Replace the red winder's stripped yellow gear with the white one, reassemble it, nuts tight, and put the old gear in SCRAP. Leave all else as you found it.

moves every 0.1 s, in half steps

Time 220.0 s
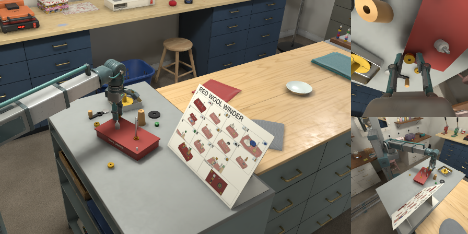C534 R441731594500600500483500401034e425676576

R500500500500346500500
R500500500500346500500
R500500500500346500500
R500500500500346500500
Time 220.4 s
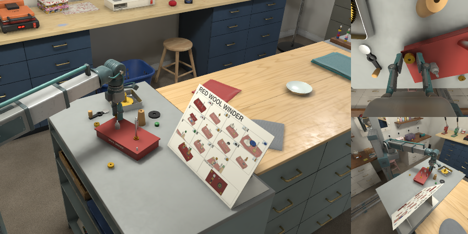C534 R441731594500600500566500425034e425676576

R500500500500348500500
R500500500500348500500
R500500500500348500500
R500500500500346500500
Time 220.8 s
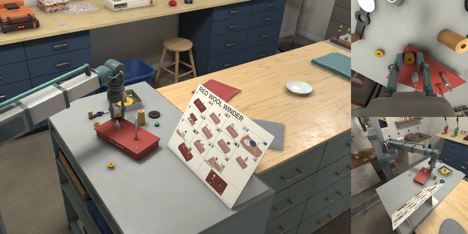C534 R441731594500600500600500504034e425676575

R500500500500346500500
R500500500500346500500
R500500500500346500500
R500500500500346500500
